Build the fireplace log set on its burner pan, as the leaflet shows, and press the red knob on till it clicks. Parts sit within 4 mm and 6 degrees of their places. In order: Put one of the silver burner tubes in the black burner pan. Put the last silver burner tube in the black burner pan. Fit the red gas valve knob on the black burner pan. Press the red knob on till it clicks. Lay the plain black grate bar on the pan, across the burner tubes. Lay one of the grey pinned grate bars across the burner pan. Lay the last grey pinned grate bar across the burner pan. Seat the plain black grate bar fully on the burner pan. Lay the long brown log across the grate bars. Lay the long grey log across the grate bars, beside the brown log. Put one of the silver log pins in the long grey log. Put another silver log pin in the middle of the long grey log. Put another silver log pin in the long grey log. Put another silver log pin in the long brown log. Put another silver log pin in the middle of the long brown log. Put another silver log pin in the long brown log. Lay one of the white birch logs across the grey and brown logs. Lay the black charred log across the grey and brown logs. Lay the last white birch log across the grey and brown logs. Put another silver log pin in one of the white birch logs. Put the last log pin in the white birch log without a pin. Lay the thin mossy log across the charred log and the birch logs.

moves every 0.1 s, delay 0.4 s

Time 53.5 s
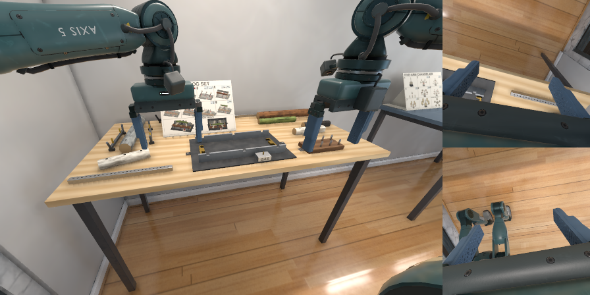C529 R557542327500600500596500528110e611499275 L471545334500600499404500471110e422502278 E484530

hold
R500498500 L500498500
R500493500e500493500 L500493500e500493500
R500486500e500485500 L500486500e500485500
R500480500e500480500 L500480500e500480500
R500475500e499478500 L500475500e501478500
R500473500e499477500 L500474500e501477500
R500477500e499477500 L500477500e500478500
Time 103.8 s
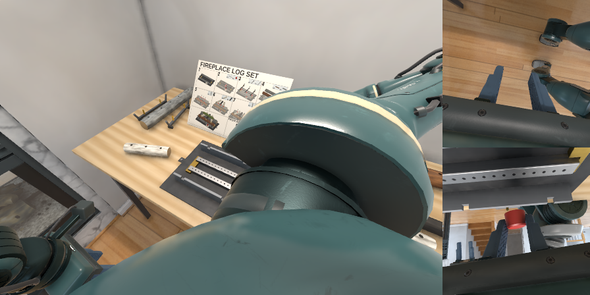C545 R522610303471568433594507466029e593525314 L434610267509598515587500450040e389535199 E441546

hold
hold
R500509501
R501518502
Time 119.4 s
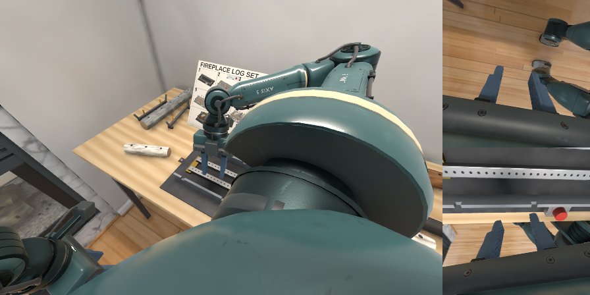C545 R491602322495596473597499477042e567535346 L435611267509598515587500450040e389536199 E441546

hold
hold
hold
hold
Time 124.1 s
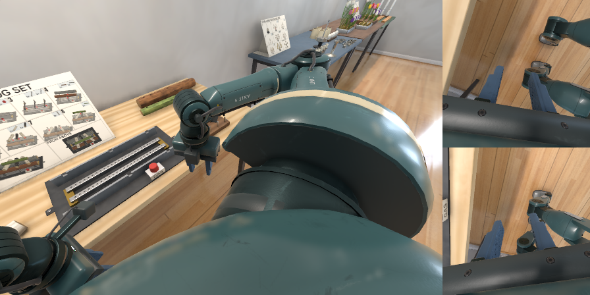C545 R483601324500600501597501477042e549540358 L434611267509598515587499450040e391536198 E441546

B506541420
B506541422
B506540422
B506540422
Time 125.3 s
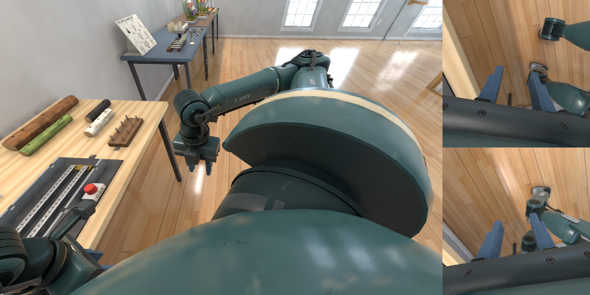C545 R483601324500600501597501477042e549540357 L434611267509598515587499450040e391536198 E441546

B504534436
B504533437
B504531439
B504530442
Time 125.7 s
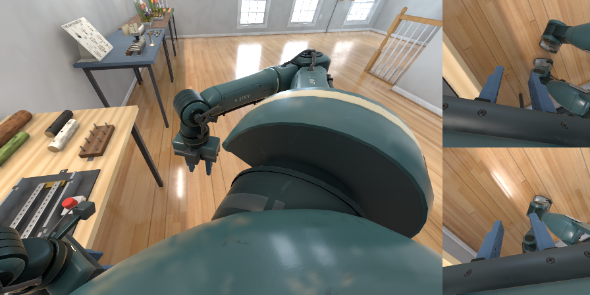C545 R483601324500600501597501477042e550540357 L434611267509598515587499450040e391536198 E441546

B504529444
B503528446
B503527448
B503525452
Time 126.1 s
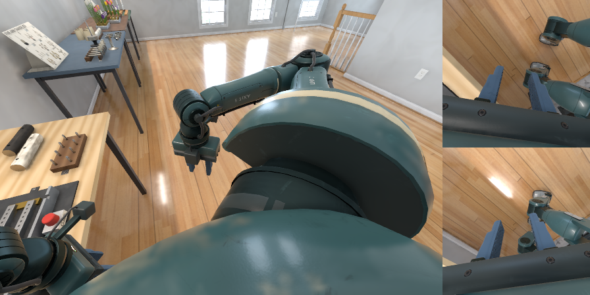C545 R483601324500600501597500477042e550540357 L435611267509598515587499450040e391536198 E441546

B503524454
B503522457
B502521460
B502519463
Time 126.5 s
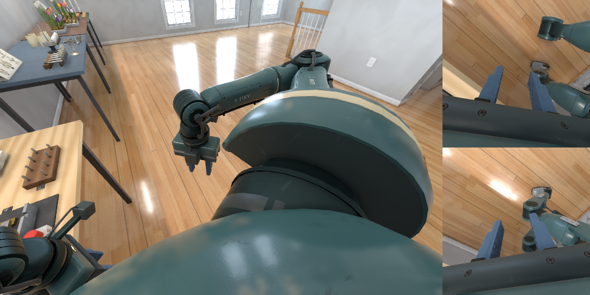C545 R483601324500600501597501477042e550540356 L434611267509598515587500450040e390536198 E441546

B502518465
B502517468
B501515472
B501513475
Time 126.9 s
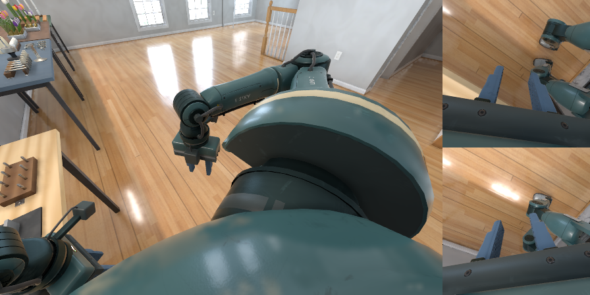C545 R483601324500600500597500477042e550540356 L435611267509598515587499450040e390536199 E441546

B501511478
B501510481
B501508485
B501506488
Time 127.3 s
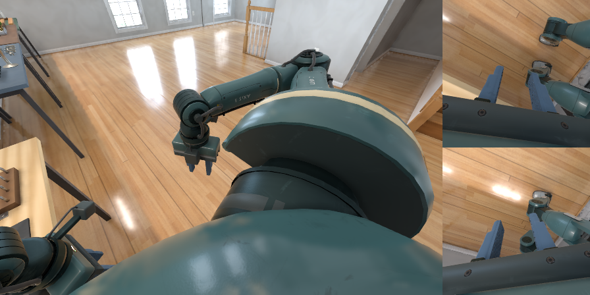C545 R483601324500600501597500477042e551540355 L435611267509598515587499450040e390536199 E441546

B500505491
B500503494
hold
hold
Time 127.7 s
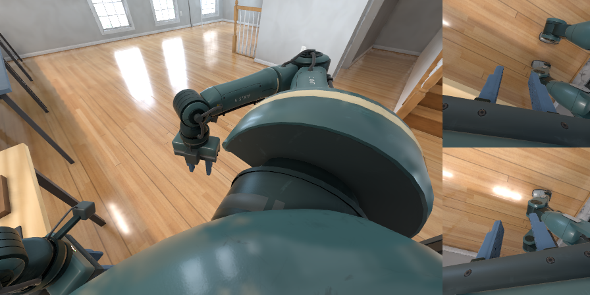C545 R483601324500600501597500477042e551540355 L435611267509598515587500450040e389536199 E441546

hold
hold
E501500
E512500
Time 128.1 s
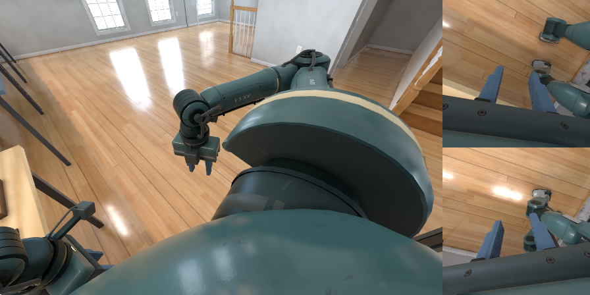C545 R483601324500600501597500477042e552540354 L435611267509598515587499450040e389536199 E441546

E534500
E564500
E594500
E622500
E643500
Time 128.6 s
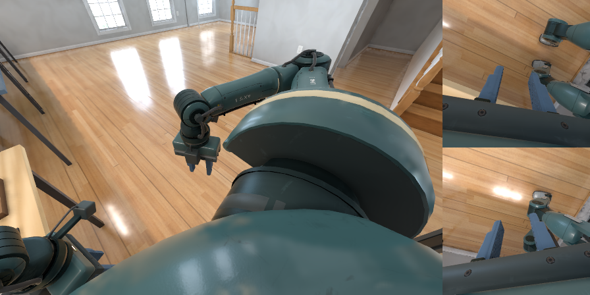C545 R484601324500600501597500476042e553540354 L435611268509598515586499449040e389536200 E442546

E658500
E663500
E661500
E650500
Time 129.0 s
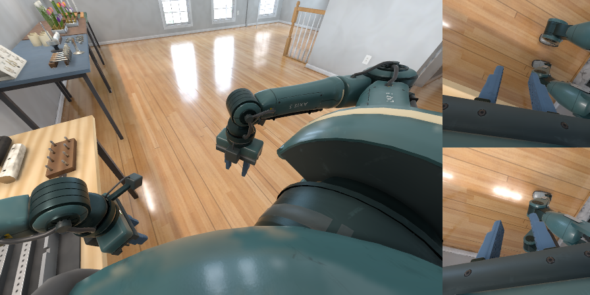C545 R517601323500600501583500444042e591540328 L451611287514598511564499423040e385536239 E461546

E631500
E605500
E574500
hold
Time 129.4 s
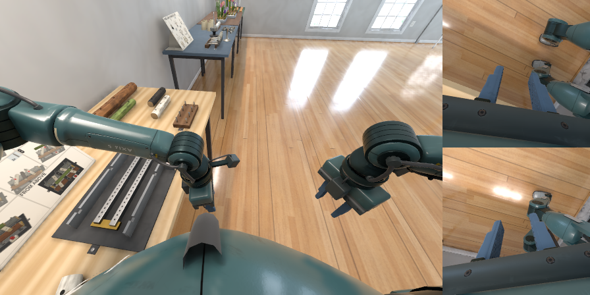C545 R572601291500600500529500404042e633540248 L498611304518598500501499400040e417536309 E501546

hold
hold
hold
hold
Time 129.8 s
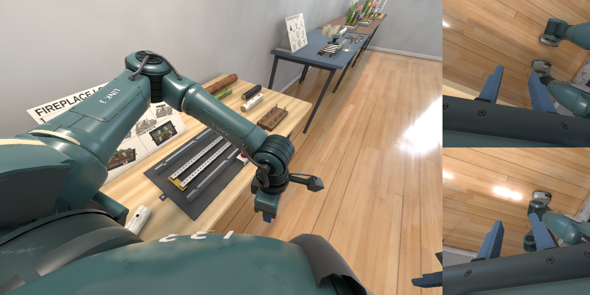C545 R592601249501600500480500402042e625540181 L534611296515598491453499412040e465536339 E529546

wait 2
L490490504501507499492
L478478509503515498500
L468467514505523496500
L461462516505527496500
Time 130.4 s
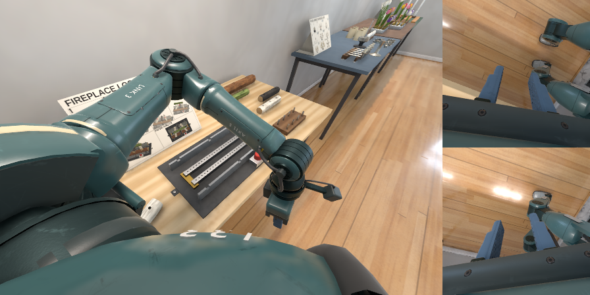C545 R593601242501600500473500404042e621540173 L538611293515598490447499415040e472536341 E533546

L456460517505527496500
L454462517505525497500
L452465517503521498500
L449468517501516499500e428496477
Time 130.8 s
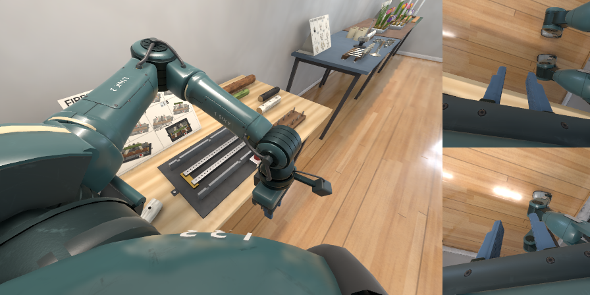C545 R593601242500600500473500404042e621540173 L530603297516598491431505427032e461530342 E533546

L446472517500509499500
L444476516498504500500
L441480517496498502500
L440484517494493503500
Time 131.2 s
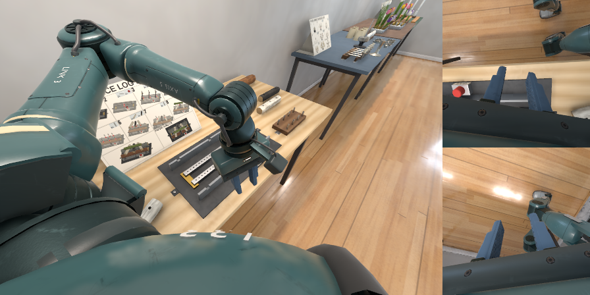C545 R593601242500600500473500404042e621540173 L511587304519598491411513457032e432524339 E533546

L440487516493490504500
L439489516493488505500
L439490515493486505500
L439491516494484505500e478523458
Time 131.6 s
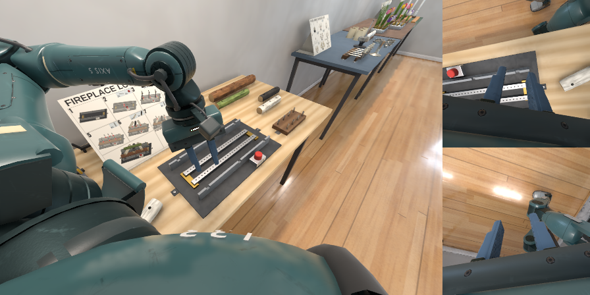C545 R593601242500600500473500404042e621540173 L487576311519597488408513463032e402529323 E533546

L439494516495482505500
L438497516497479505500e485511458
L438499516499476504500e485497453
L438501516501473503500e488485452
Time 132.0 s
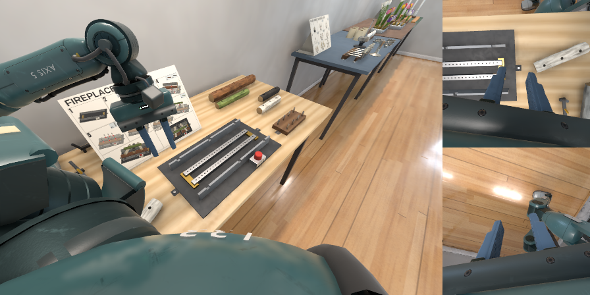C545 R593601242500600500473500404042e621540173 L462571318517597481415505447032e385540302 E533546

L438504517502470502500e490476449
Re500500500 L438506518504468501500e495470450
L438508518505466499500e499475458
L438509518506465498500e501490467
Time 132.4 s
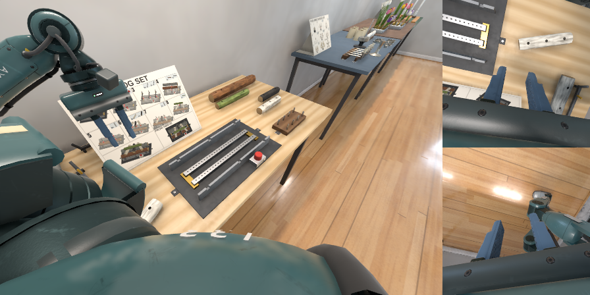C545 R593601242500600500473500404042e621540173 L436569324518597482434498425032e379545284 E533546

L439510518505464495500e501502475
L438510517505464493500e501507484
L438510517504465491500
L439510517503465490500
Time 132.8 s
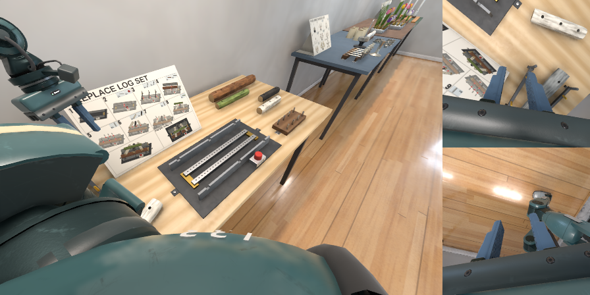C545 R593601242500600500473500404042e621540173 L411571331523597496474502403032e376535264 E533546

L439509518502465488500
L439511518502466487500e499511513
L442516521502469486500
L448521527503472486500
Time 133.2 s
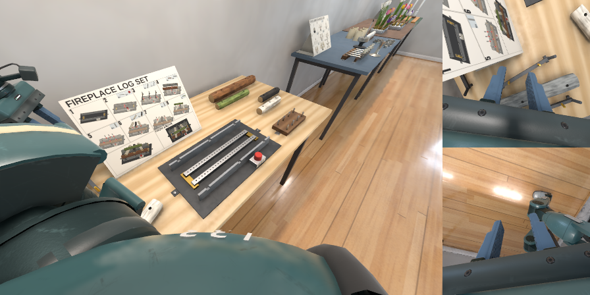C545 R593602243501600500473500404042e621540173 L385576338530594516525508404032e377537256 E533546

L461531534505479490500
L476540539506487496500
L495545540506497503500
L509546540506504508500
